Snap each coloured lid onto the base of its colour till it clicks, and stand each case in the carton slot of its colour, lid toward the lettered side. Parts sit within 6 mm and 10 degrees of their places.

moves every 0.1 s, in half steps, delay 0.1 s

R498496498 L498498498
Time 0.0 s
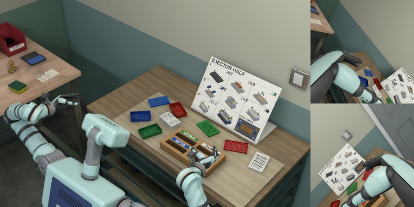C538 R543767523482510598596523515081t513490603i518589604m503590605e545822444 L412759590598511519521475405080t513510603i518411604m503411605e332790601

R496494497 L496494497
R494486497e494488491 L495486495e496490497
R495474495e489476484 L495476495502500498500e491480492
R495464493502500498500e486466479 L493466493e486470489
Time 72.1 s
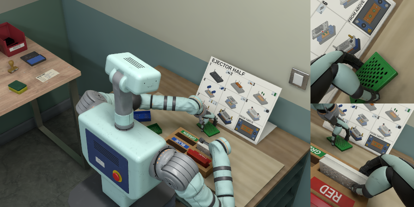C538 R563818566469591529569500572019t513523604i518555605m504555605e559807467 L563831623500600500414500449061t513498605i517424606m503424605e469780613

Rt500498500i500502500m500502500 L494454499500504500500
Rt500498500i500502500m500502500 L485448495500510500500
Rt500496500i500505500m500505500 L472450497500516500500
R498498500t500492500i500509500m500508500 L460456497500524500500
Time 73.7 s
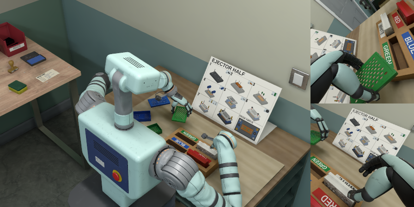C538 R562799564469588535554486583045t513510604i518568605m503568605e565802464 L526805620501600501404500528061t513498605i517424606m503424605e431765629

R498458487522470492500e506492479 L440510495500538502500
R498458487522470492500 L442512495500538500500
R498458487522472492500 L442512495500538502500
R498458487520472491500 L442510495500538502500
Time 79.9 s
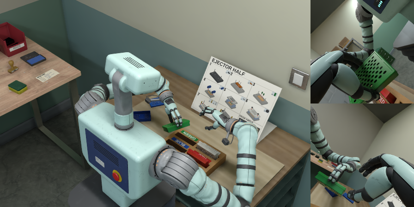C538 R549767562439566544467429562046t513510604i518569605m503568605e572796472 L520785579529582451468556576061t513498605i518424606m503424605e431777625

L540456448478502486500
R498496498 L527468464485502491500
L514482478491500494500
L506492491
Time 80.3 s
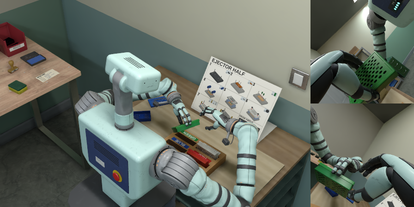C538 R549767562439566544467429562046t513510604i518569605m503568605e572796472 L529777569534572440474569568061t514498605i518424606m503424605e441782621

L498496498
hold
hold
hold
hold
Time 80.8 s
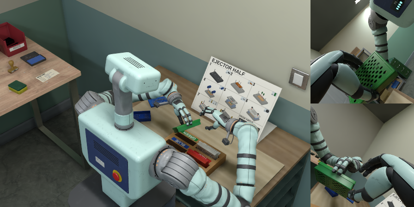C538 R549767562439566544467429562046t513510604i518569605m503568605e572796472 L529777569535571439475570567061t514498605i518424606m503424605e442783620

hold
L498500500
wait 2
L498496498
hold
R494502501
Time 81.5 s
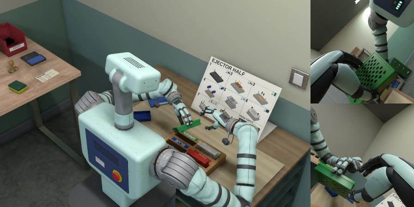C538 R549767562439566544467429562046t513510604i518569605m503568605e572796472 L529777569535571439475570567061t514498605i518424606m503424605e442783620

R487506506500500502500 Lt500479500i499513500
R478514510
R470522517
R470524519
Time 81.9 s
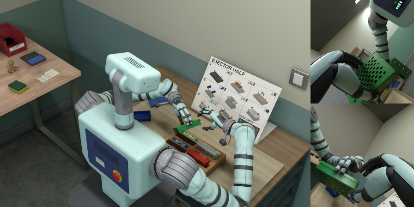C538 R545770564438566543467429562046t513510604i518569605m503568605e570798472 L529777569535571439475570567061t513498605i518424606m503424605e442783620

R475520514500500500500
R482514509t500506500i500494500m500495500
R489506504t500512500i500489500m500489500
R496502501t500512500i500488500m500488500
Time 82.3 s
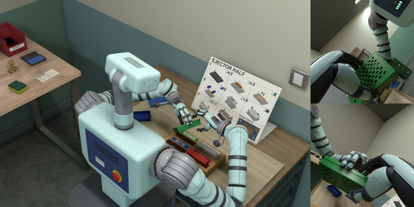C538 R541774567438566543468428562041t513512604i518566605m503566605e566801475 L529777569535571439475570567061t513498605i518424606m503424605e442783620

R498500500t500511500i500487500m500488500
Rt500510500i500494500
Rt499500500i500496500
Rt500503499i500497499m500500499
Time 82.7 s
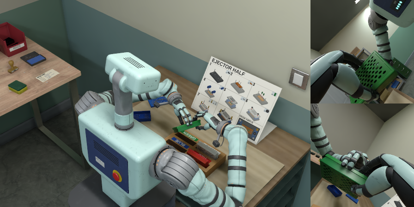C538 R541775567438566543468428562020t513522605i518555606m503555606e566801475 L529777569535571439475570567061t513498605i518424606m503424605e442783620

Rt501510496i500492497m501498498
Rt501518494i499489496m501496498
Rt501518494i499488496m500495498 Lt500482500i500511500m500506500
Rt501518494i499487496m500494498 Lt500493500i500505500m500502500
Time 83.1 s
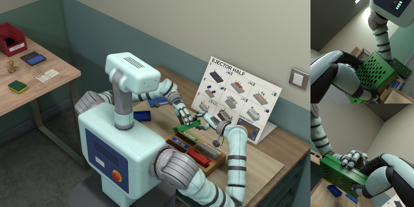C538 R541775567438566543468429562019t513523604i518555605m504555605e566801475 L529777569535571439475570567061t513498605i518424606m503424605e442783620

Lt500501500i500499500m500499500
Lt500501500
Lt500502500i500498500m500498500
Rm500494498 Lt500502500i500498500m500498500
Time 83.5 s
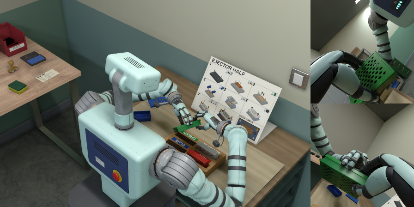C538 R541775567438566543468428562019t513523604i517554605m503555605e566801475 L529777569535571439475570567065t513501605i518423606m503422605e442783620

Lt501504500i500495500m500495500
Lt500505500i500495500m500494500
Lt500503500i500496500
Li500498500
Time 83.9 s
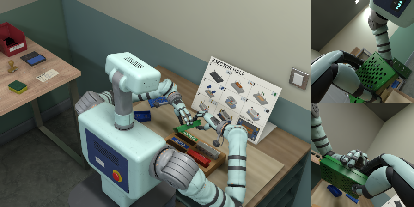C538 R541775567438566543467429562019t513523604i517554605m503555605e566801475 L529777569535571439475570567075t513505605i518417606m503417605e442783620

Lt500501500i500497500m500498501
L496494501t500503499i500496499m500496500
Rt502517495 L493488507
R498498500498502500500e493504503 L489478516t500503499
R498500502496506501500e493506503 L483468527
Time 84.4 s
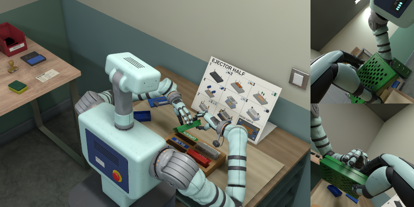C538 R541775567438566543467429562019t513523604i517554605m503555605e566801475 L529776569535571439475570567080t513508604i518413605m503413605e442783621

R497504506491512502500 L479468535498494502500i500499500
R494508511487518504500t502518494 L479476539497488506500
R494510513483524505500 L480490541497480508500
R495514515481528505500 L484506542494472509500
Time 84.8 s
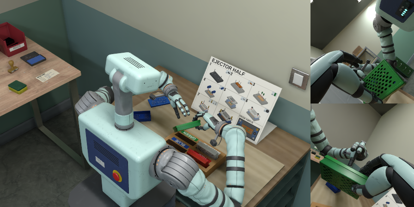C538 R541776569441567544474432569019t513523604i517554605m503554605e565802474 L525770577537571440470570565080t513509604i518412604m503412605e436779623

R497514516479530504500 L487514540494468511500e445494500
R497514516479530504500 L487516540494466513500e445490500
R495514517481530505500 L488518541494466513500e448492496
R495514517480530507500 L489520539494466513500e450490495
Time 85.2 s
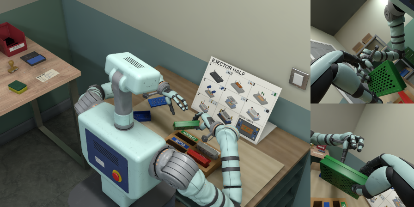C538 R540780573448573545494444583019t513523604i517554605m503554605e565802473 L522773587544572446450569552080t513510603i518412605m503412605e424777624

R497514516479530506500 L488520541494466511500
R497514516479530504500 L488518541494466511500
R497514518479530504500e490508533 L489518539496466513500
R497514518479528504500e487508538 L489518539496466513500
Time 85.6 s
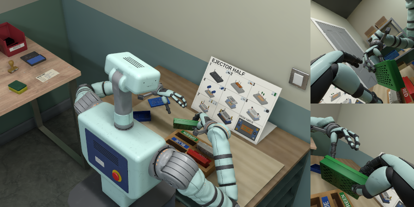C538 R540784577455578544515458589019t513523604i517554605m503554605e563803477 L520778597550574454433566533080t513510603i518412605m503412605e413775622

R497514516479528504500 L489518539494466513500
R495514515479530506500 L489518539494466513500
R495514517479530506500 L489518539494466513500
R497514516479530504500 L491518539496466513500
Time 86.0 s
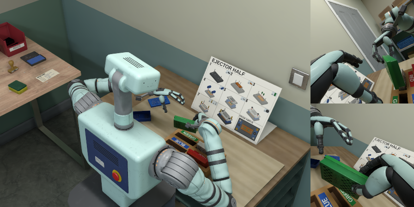C538 R539788581461583540537474589019t513523604i517554605m503554605e560804485 L518783606553577464420560511080t513510603i518412605m503412605e405768623

R499514516479530504500 L491518539496466513500
R497514518479528506500 L488518541496466513500
R497518516481526505500 L489518539496466513500
R497526514483526503500e484498530 L491516537494466511500
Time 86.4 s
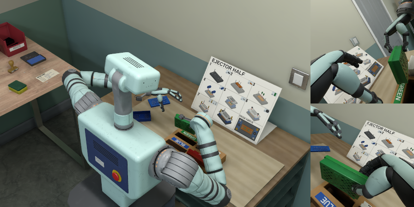C538 R539792585466588534557490582019t513523604i517554605m503554605e557803496 L516788616553581475415551487080t513510603i518412605m503412605e401754625

R498536510487520504500e491500515 L491516539494466511500
R499542506491512502500e492506499 L490518541496464513500
R498538500496506501500 L490518541496464513500
R501528496 L490516541494464513500
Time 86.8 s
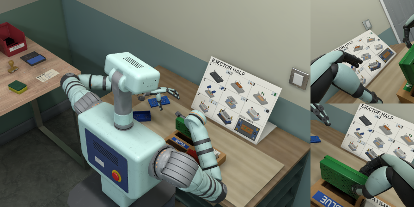C538 R539801588469590530569500573019t513523604i517554605m503554605e554804499 L513792625550585484417542463080t513510603i518412605m503412605e399761622

R501516496 L493516539494464513500
L493518539496466513500
L491518539496466513500
L491518539496466513500
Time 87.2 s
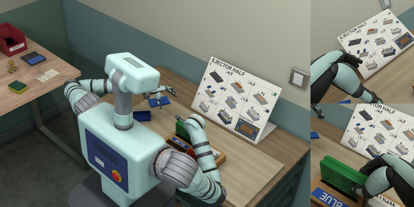C538 R539805588469590530569500572019t513523604i517554605m503554605e554805497 L511797635545589492426532440080t513510603i518412605m503412605e400768621

L493516539496466513500
L493516539496466513500
L493518537494466513500
L491518537494466513500
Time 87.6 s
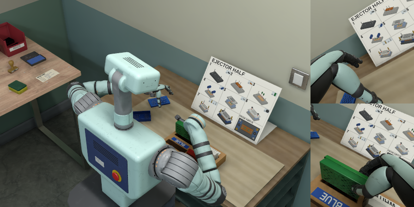C538 R538805588469590530569500572019t513523604i517554605m503554605e554805497 L509802645537593499442522422080t513510603i518412605m503412605e405772621

L491516539496466513500
L493518539496466513500
L492518541496466513500
L490516541496466513500
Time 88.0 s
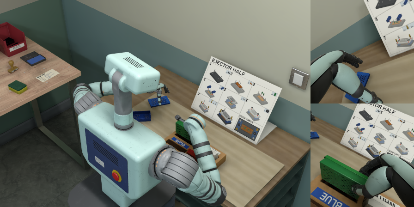C538 R539805588469590530569500572019t513523604i517554605m503554605e554805497 L507807654528596502463513408080t513510603i518412605m503412605e412775622

L491516539496466513500
L493518539496464513500
L493518539496464513500
L493516539494466513500
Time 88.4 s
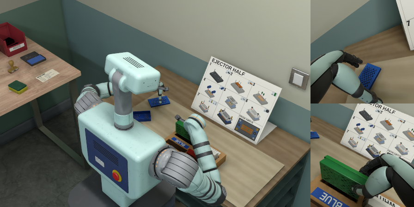C538 R539805588469590530569500572019t513523604i517554605m503554605e554805497 L505812664517598504487506401080t513510603i518412605m503412605e421777623

L493516539494468513500
L493518539496468513500
L493516537496468511500
L494512533496472509500
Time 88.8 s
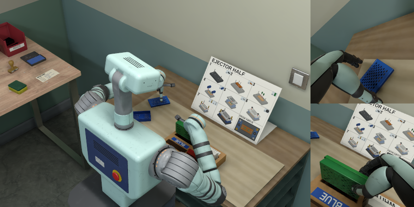C538 R539805588469590530569500572019t513523604i517554605m503554605e554805497 L503816673506600502513501401080t513510603i518412605m503412605e432778624

L496508524499480508500
L496502511499488506500
L497500504
L498496500502498500500
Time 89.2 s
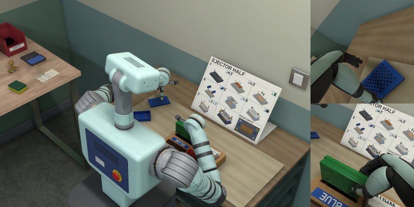C538 R539805588469590530569500572019t513523604i517554605m503554605e554805497 L501819679500600499528499404080t513510603i518412605m503412605e440777624

hold
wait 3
L501496496
R500496498 L503494496
hold
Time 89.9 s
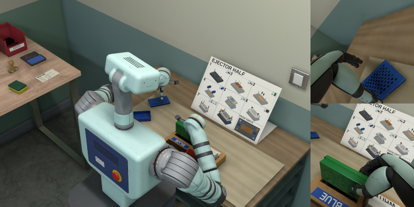C538 R539805588469590530569500572019t513523604i517554605m503554605e554805497 L501819680500600500529500404080t513510603i518412605m503412605e440777624

R501496496
hold
hold
R500502498502500500500 L496508497
R502510498504498501500 L496520497
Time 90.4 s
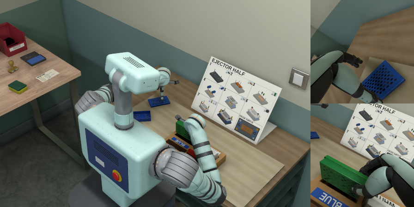C538 R539805588469590530569500572019t513523604i517554605m503554605e554805497 L502819680500600500529500404080t513510603i518412605m503412605e441777624

R502516498504498501500 L497532495
R500518498504498501500 L497540495
R498520498 L498536498
R501522496 L498526498t500494501i500503501m501504500
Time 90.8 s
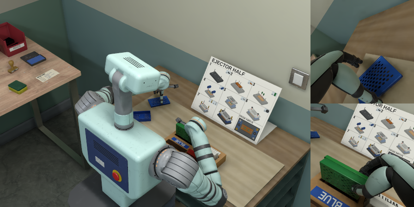C538 R539809588468589531568499573019t513523604i517554605m503554605e554806494 L501826679500600500529500404080t513510603i518412605m503412605e441780623

R501526496 L498516498t500488501i500508501m501509500
R500528498 L501508496t500485501i500512501m500513501
R498524498 Lt500488500i500511500m500513500
R499516496 Lt500495499i500509499m500511500
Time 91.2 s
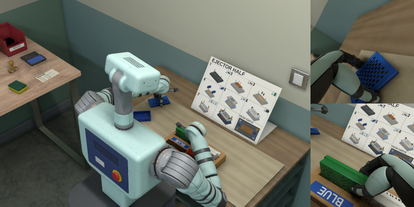C538 R539815588468589532568499573019t513523604i517554605m503554605e553807491 L501831680500600500529500404067t513499605i518420606m504419605e441781622

R500508498 Lt500497500i499500500m501500500
Lt500487501i499502501m500500501
Lt500479500i499508501m500502500
Li500511501m500504500
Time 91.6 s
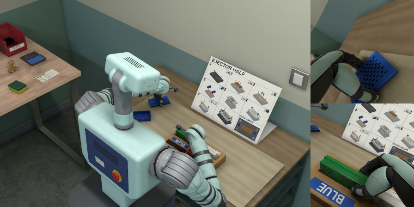C538 R539818588468589532568499573019t513523604i517554605m503554605e553808490 L501831679500600500529500404063t513498604i517422605m504422605e441781622

Lt501480499i500513501m500508500
L498498500
hold
R498496500 Li500513500
hold
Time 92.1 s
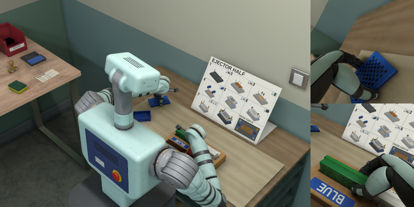C538 R539818588468589532568499573019t513523604i517554605m503554605e553808490 L501831679500600500529500404061t513496605i518422606m503421605e441781622

hold
hold
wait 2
R500502498t502515496i500489496m500496499 L498492498e501492504
R500504498t501506499i500495499m500498500 L498482498
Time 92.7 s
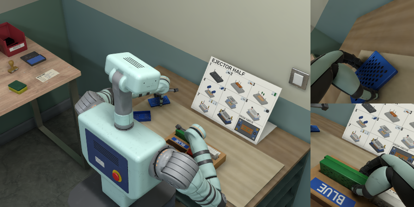C538 R539817589468589532568499573019t513523604i517554605m503554605e553808490 L501831679500600500529500404061t513496605i518422606m504422605e441781622

R498502498t500499500i500501500m500501500 L497464495
Rt500499500 L494452491
Rt500499500i500502500m500502500 L482448474500504500500
Rt500498500i500502500m500502500 L470452456500508500500
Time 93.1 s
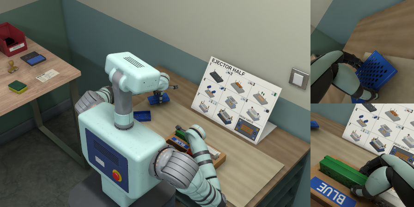C538 R539819589468589532568499573022t513521604i518556606m503556605e553808490 L500825679500600500529500404061t513496605i518422606m504422605e439779623

Rt500496500i500505500m500505500 L455462437500512500500e429502499
Rt500492500i500509500m500509500 L445472423498514500500
R500490498 L441476414498516502500
R501480496 L439478413500516502500
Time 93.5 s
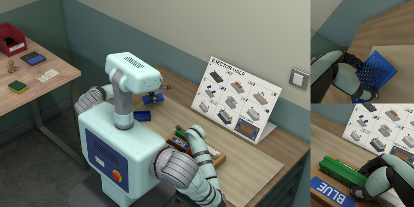C538 R539819589468589532568499573030t513518604i518560606m503560605e553808490 L491817666501600500521500402061t513496605i518422606m504422605e424780622

R501466494t500498500 L443480420498514502500
R505456493 L452484430498512502500
R518452481500500498500e520488502 L466488451498510502500
R533452465501500494500t500498500i500502500m500502500 L481492470498506502500
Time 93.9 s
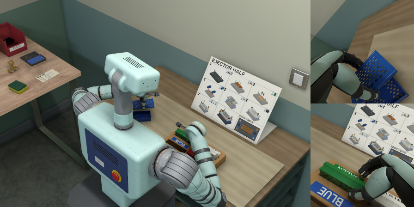C538 R539812588468589532568498573040t513513604i518566606m503565605e553807492 L479813650500600501510501400061t513496605i518422606m504422605e407778619

R548458448504498491500t500497500i500503500m500503500 L493494484
R563466434504498489500 L497496493
R568468427504498487500
R569470425504498487500
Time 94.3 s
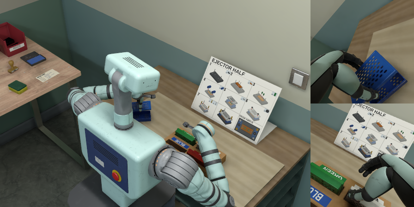C538 R550803578474590533567492574045t513511604i518568606m503568605e561804483 L477812646500600500507500400061t513496605i518422606m504422605e404777618

R561474432504498489500
R553478443504498491500
R538484460501500492500
R521490475501500494500
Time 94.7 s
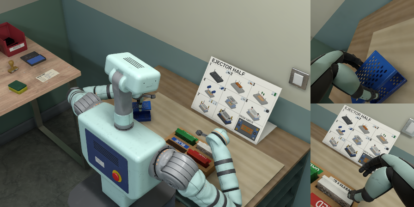C538 R564798563481591536565484574046t513510604i518568606m503568605e567800467 L477812646500600499507499400061t513496605i518422606m504422605e404777618

R508494487
hold
hold
hold
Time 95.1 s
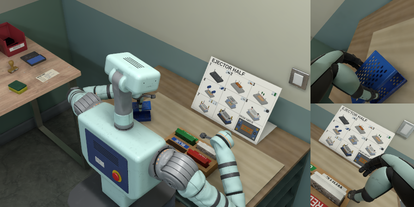C538 R567797560483591537564482574046t513510604i518568606m503568605e568799463 L477812646500600499507499400061t513496605i518422606m504422605e404777618

hold
R500498498
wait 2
L500508498t500476497i500516500m500509499
L500522498502500502500t501464493i499524499m500513498
L498534498501500504500t502461491i499526498m500514498
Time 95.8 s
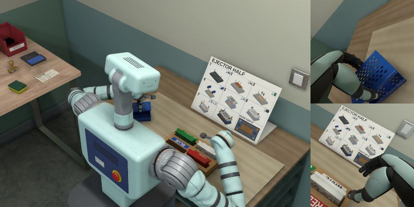C538 R567797560483591537564482574046t513510604i518568606m503568605e568799463 L477814646499600500507500400061t513496605i518422606m504422605e404777618

L500542498501502504500m500515498
L500540498
L498532498500500502500
L498522498
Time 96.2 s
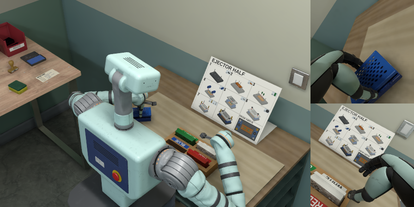C538 R567797560483592537564482574046t513510604i518568606m503568605e568799463 L477823646496600500507500400060t512495605i518422606m503422605e405781616

L498514498
L500508498
L500504498
hold
